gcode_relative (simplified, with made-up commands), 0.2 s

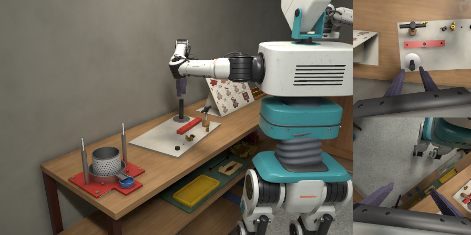R 350 -200 351, 0 0 -100, 0 100 0, 128. L 569 429 172, 0 0 -100, -88 47 0, 49. Base. Camera -1056 512 645, 93 -3 -36, -3 -100 0

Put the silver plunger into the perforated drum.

T2 G91 G1 X-0.9 Y-0.6 Z-16.1
